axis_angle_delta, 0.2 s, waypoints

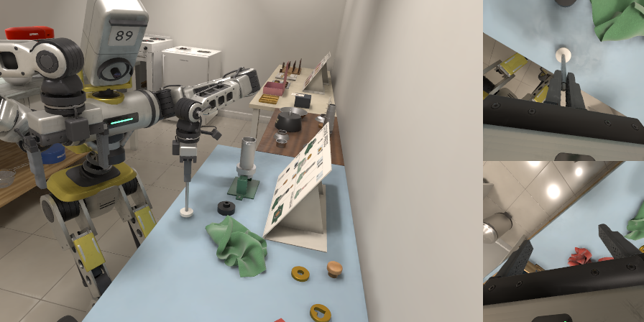R 375 -277 315, 0 0 -100, 0 100 0, 110. L 311 83 145, 0 0 -100, 73 -68 0, 9. Base. Camera 955 -539 633, -53 73 -43, 78 62 9

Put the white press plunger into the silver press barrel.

right position: 0.0 0.0 0.0
left position: 0.2 1.8 3.4; rotation: 0.00 0.00 1.00 3.0; gripper: 0.1
base: 0.0 0.0 0.0
